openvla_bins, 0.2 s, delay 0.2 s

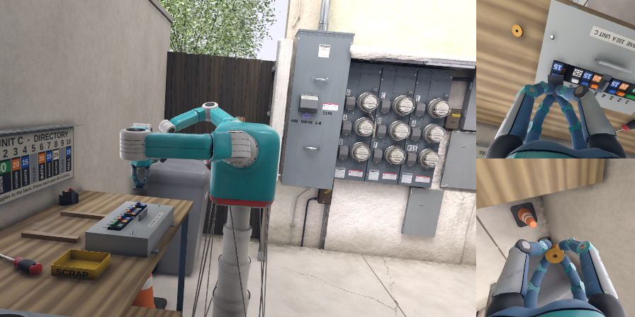R -486 12 1698, -52 82 25, -41 -49 76, 20, tips 0 -18 123, 16 0 123, 0 16 123, -18 0 122. L -403 102 1276, -10 97 21, 85 19 -50, 7, tips 0 9 122, 12 0 122, 0 -12 122, -10 0 122. Base. Camera 521, 9 -98 -17

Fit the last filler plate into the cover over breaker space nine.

128 128 128 128 128 128 12 128 128 128 128 128 128 128 128 128 128 128 128 127 142 124 127 145 131 0 128 128 128 128 128 128 128 128 128 128 128 128 128 128 128
